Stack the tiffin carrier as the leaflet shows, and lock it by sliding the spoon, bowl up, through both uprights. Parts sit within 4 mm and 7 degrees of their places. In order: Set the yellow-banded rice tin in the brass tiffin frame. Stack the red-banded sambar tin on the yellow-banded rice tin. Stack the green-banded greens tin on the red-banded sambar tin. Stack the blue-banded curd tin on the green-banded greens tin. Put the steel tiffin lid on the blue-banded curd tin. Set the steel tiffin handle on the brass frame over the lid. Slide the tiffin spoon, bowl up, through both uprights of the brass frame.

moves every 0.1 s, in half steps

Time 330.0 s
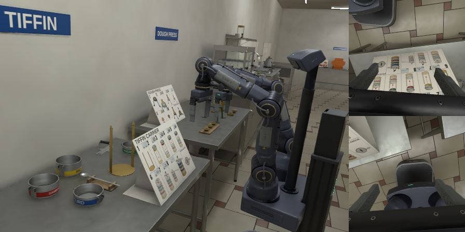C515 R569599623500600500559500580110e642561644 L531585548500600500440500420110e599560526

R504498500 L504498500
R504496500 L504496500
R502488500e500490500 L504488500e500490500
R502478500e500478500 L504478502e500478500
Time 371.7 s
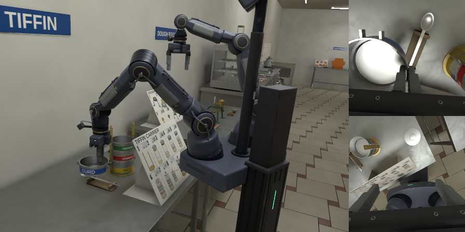C515 R505541614500600500576500565110e581504617 L425636539500600500515500599004e473526505

L499412565500470500500
L504416566498476501500
L506418565498480501500
L506416567500484500500
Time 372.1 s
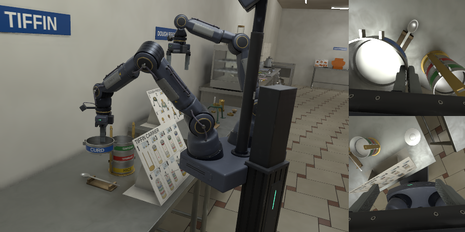C515 R505541614500600500576500565110e581504617 L425618553499600499496501600004e477519511

L506420567500486500500e505490517
L509422570500486500500
L511426576500484500500
L513434584501476502500
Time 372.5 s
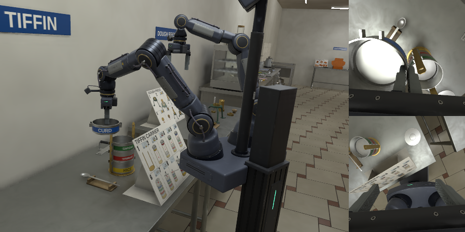C515 R505541614500600500576500565110e581504617 L426602569500600500484500599004e478517516

L517448587500468500500
L520464592500458500500
L523480593500452500500
L522504585501448502500
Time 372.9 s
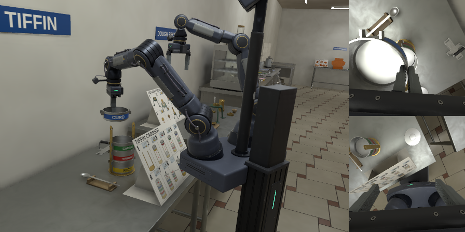C515 R505541614500600500576500565110e580504617 L430594588500600499456500590004e474518526

L519526567501452502500
L512534538500470500500
L506530513500488500500
L503518501
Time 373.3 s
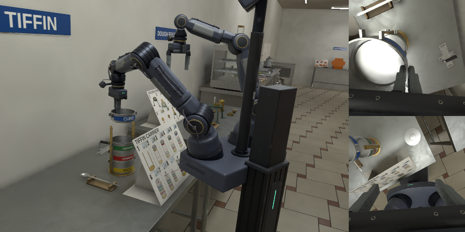C515 R505541614500600500576500565110e581504617 L432600598499600499436500577004e471521533

hold
L504498499500500500500
hold
L504498499
L504506499
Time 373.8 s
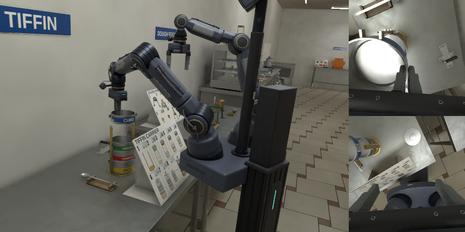C515 R505541614500600500576500565110e581504617 L432601598499600500436500577004e471521533

L504518499499500498500
L504532499
L502542499
L502546499
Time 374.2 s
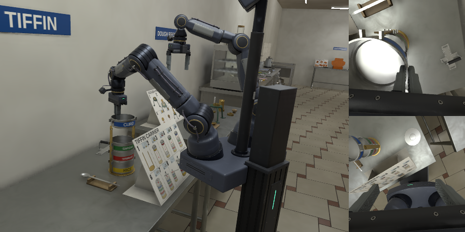C515 R505541614500600500576500565110e581504617 L432608598500600499436500577004e469523534

L504548499
L504548501
L504550499
L504546499e480524504
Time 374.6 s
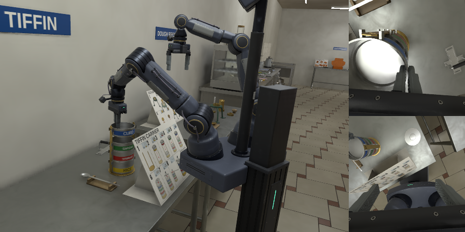C515 R505541614500600500576500565110e581504617 L432619598500600499436501577004e465527535

L503534501
L503526501
L502518499
hold
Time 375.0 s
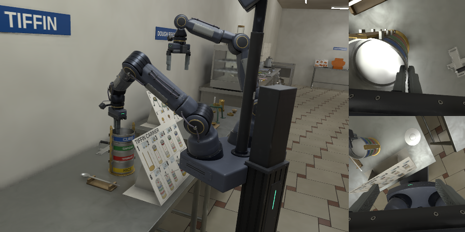C515 R505541614500600500576500565110e581504617 L432626598500600500436500577004e463530536

L504500499
hold
hold
L502498499500500500540
L502498499500500500540
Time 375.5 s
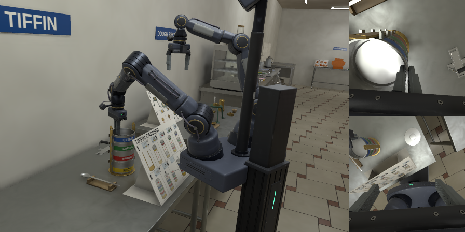C515 R505541614500600500576500565110e581504617 L432626598500600500436500577004e463530536

L502498499500500500540
L504498499500500500540
L504498501500500500540
L503498501500500500527
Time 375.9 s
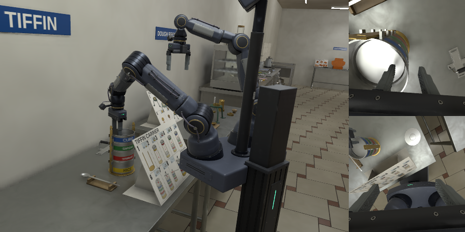C515 R505541614500600500576500565110e581504617 L432626598500600500436500577048e463530536

hold
hold
L504488499
L504470499
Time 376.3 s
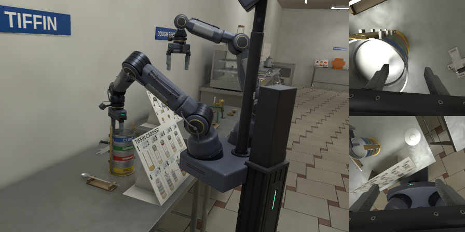C515 R505541614500600500576500565110e581504617 L432626598500600500436500577068e463530536

L502450499
L502440499500502500500
L511438515500510500500
L525448540500526500500
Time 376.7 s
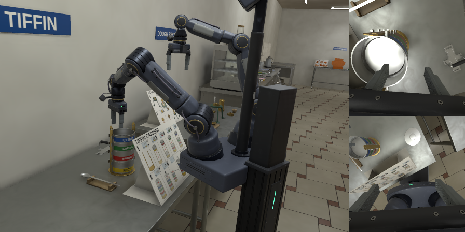C515 R505541614500600500576500565110e581504617 L432615599500600500439500579068e466526535

L541468565500536500500
L553500578500538500500
L564524578500534500500
L572536570501526502500
